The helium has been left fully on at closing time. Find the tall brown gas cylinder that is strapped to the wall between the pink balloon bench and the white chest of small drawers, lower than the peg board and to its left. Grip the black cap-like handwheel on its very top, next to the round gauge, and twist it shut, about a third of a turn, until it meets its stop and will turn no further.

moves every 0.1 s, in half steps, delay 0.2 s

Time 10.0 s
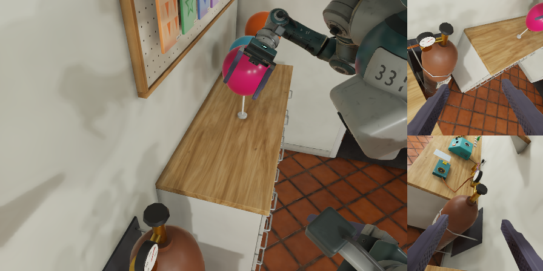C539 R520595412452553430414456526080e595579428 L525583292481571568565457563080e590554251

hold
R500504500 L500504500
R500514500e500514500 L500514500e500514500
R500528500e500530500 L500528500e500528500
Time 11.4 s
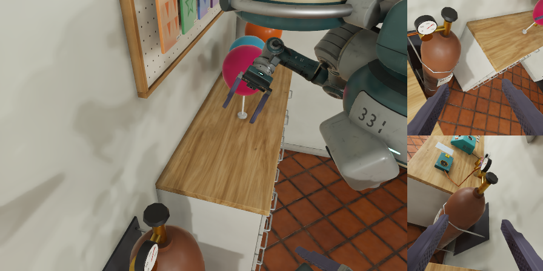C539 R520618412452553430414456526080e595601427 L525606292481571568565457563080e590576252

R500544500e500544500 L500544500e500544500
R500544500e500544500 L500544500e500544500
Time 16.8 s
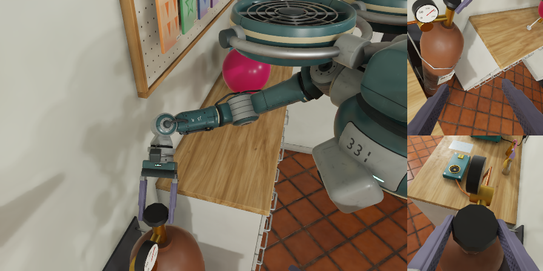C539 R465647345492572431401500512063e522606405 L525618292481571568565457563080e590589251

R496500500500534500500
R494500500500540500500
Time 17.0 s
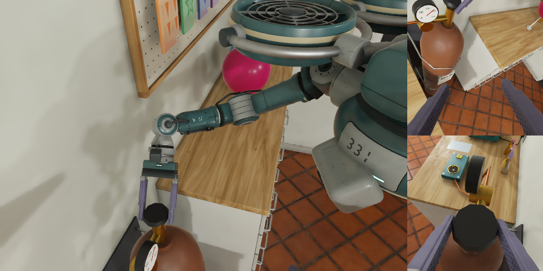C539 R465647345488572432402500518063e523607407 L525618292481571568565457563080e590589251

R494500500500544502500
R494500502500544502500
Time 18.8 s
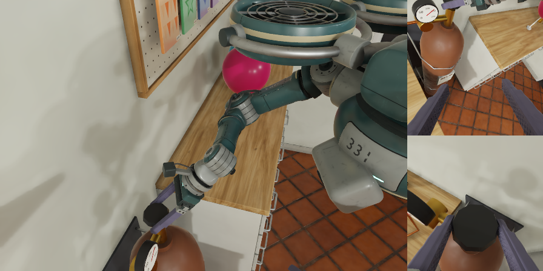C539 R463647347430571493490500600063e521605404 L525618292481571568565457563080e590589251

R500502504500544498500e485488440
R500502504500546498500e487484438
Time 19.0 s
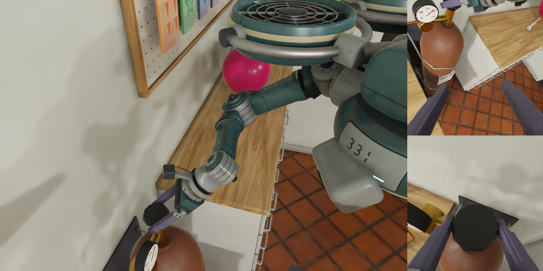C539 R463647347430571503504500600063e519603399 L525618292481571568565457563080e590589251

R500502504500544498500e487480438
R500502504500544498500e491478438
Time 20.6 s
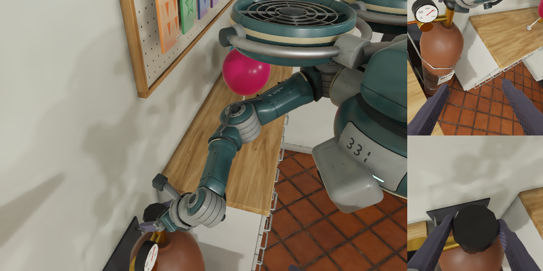C539 R463647348445572543562501578073e517594373 L525618292481571568565457563080e590589251

hold
R502498500
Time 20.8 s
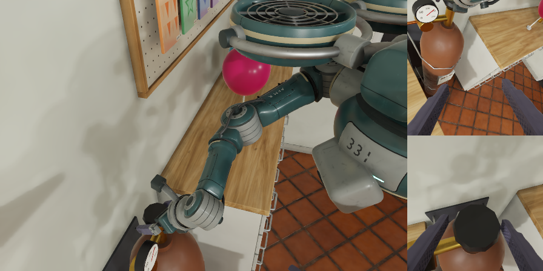C539 R463647349447572544564500577080e517594372 L525618292481571568565457563080e590589251

R514484492e496486498
R526464480e492468494
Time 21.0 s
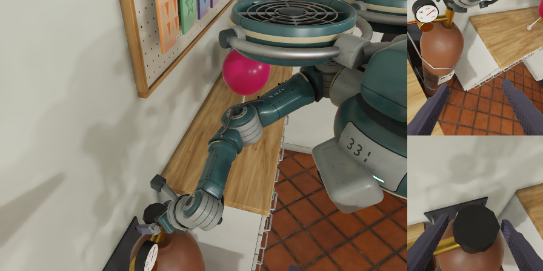C539 R464647348447572545564500576080e517593372 L525618292481571568565457563080e590589251

R541444465e492450486
R553428455500500500500e496440474
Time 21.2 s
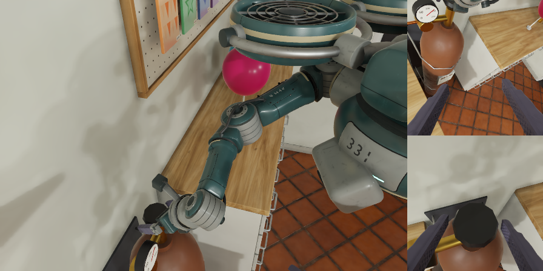C539 R466644347447572545564500577080e516591371 L525618292481571568565457563080e590589251

R555426455e501438468
R551430459e507438464
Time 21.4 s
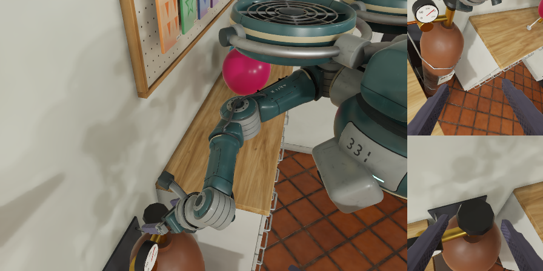C539 R471636342447572544564500577080e516585369 L525618292481571568565457563080e590589251

R541446467e509444468
R530460475e510458476 Le500504500
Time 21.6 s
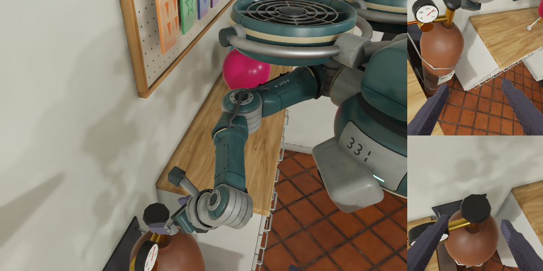C539 R478627337447572544564500577080e516578366 L525618292481571568565457563080e590588251

R516480488e504480488
Re502492494
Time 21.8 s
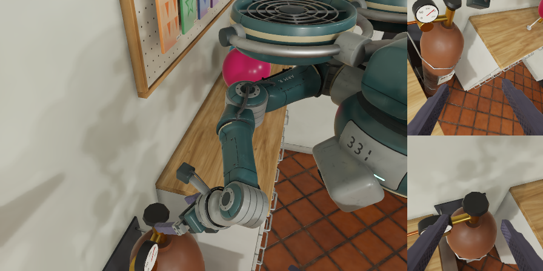C539 R480624335447572545564500577080e517574363 L525618292481571568565457563080e590589251

R502500500
hold
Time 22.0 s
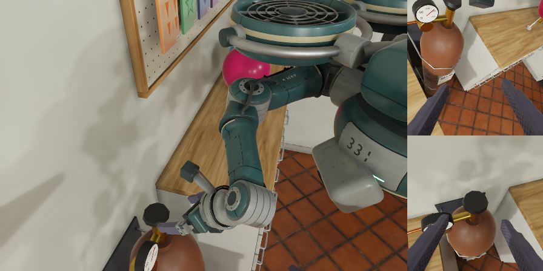C539 R481624334447572545564500577080e518572362 L525618292481571568565457563080e590589251

hold
hold
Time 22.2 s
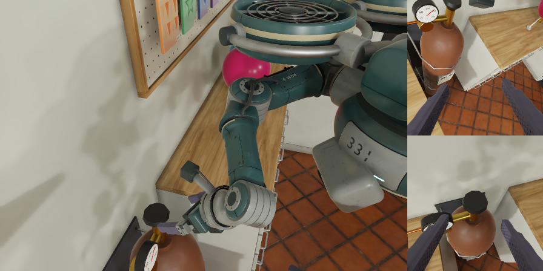C539 R481624334447572545564500577080e518572362 L525618292481571568565457563080e590589251

hold
hold
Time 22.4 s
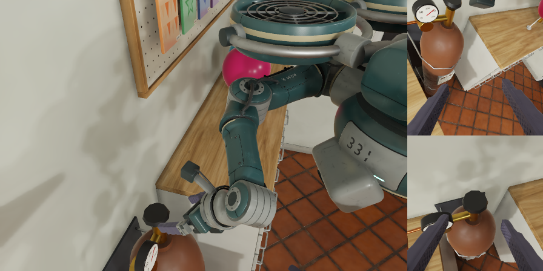C539 R481624334447572545564500577080e518572362 L525618292481571568565457563080e590589252

hold
hold
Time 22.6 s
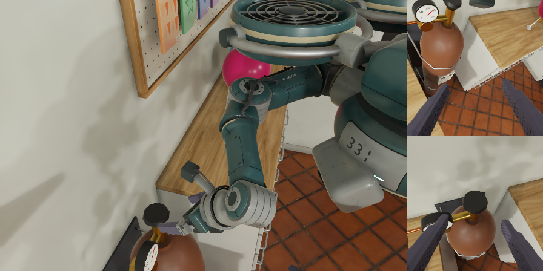C539 R481624334447572545564500577080e518572362 L525618292481571568565457563080e590589252

hold
hold
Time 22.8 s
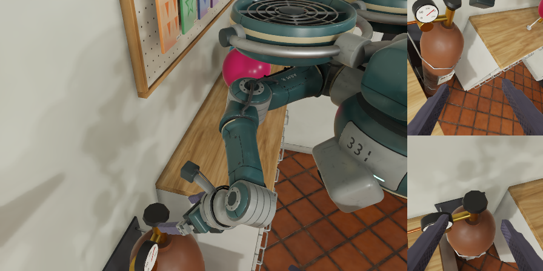C539 R481624334447572545564500577080e518572362 L525618292481571568565457563080e590589252

hold
hold
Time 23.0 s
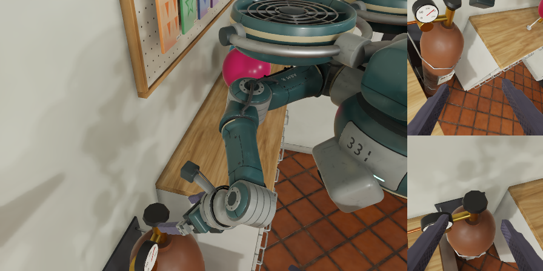C539 R481624334447572545564500577080e518572362 L525618292481571568565457563080e590589252

hold
hold
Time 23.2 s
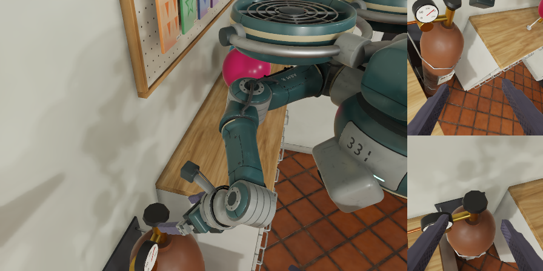C539 R481624334447572545564500577080e518572362 L525618292481571568565457563080e590589252

hold
hold
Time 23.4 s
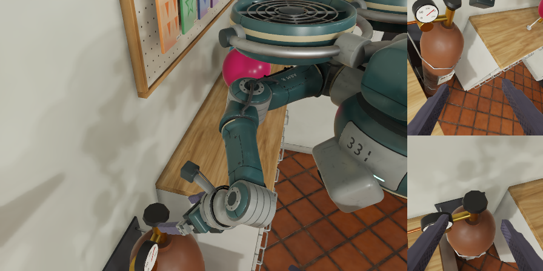C539 R481624334447572545564500577080e518572362 L525618292481571568565457563080e590589251

done
